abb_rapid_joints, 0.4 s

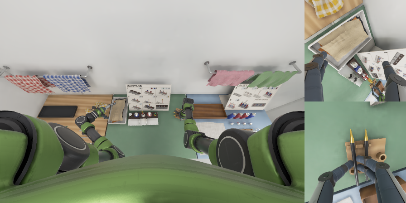R joints 11 7 65 0 -104 0, 437 -287 37, 14 -2 -99, 97 -18 14, 5, tips 0 -12 145, 12 10 147, -12 10 147. L joints 51 -7 93 74 -87 83, 435 369 187, 47 -31 -83, 64 -53 56, 126, tips 0 75 145, 12 -74 147, -12 -74 147. Torso joints 833. Base. Head 0 63. Camera 97 0 1019, 46 0 -89, 0 -100 0
T_ROB_R: MoveAbsJ [10.6,7.3,65.1,0.2,-104.4,0.0], vmax, fine, tool0;
T_ROB_R: g_MoveTo 5.2;
T_ROB_R: Set_thumb [0.0,-12.2,145.4];
T_ROB_R: Set_index [11.5,9.9,146.6];
T_ROB_R: Set_middle [-11.5,10.3,146.7];
T_ROB_L: MoveAbsJ [51.4,-7.4,92.7,74.3,-87.3,83.1], vmax, fine, tool0;
T_ROB_L: g_MoveTo 126.1;
T_ROB_L: Set_thumb [0.0,75.4,145.5];
T_ROB_L: Set_index [11.5,-74.3,146.5];
T_ROB_L: Set_middle [-11.5,-74.2,146.6];
Set_torso [833.3];
Set_base [0.0,0.0,0.0];
Set_head [0.1,62.7];

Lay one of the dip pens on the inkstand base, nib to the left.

T_ROB_R: MoveAbsJ [2.1,-2.2,80.8,2.8,-105.7,5.2], vmax, fine, tool0;
T_ROB_R: g_MoveTo 0.0;
T_ROB_R: Set_thumb [0.0,-7.7,143.7];
T_ROB_R: Set_index [11.5,6.4,145.3];
T_ROB_R: Set_middle [-11.5,6.3,145.4];
T_ROB_L: Set_thumb [0.0,75.2,145.0];
T_ROB_L: Set_index [11.5,-73.5,146.4];
T_ROB_L: Set_middle [-11.5,-74.1,146.7];
Set_base [-0.2,-0.1,0.0];
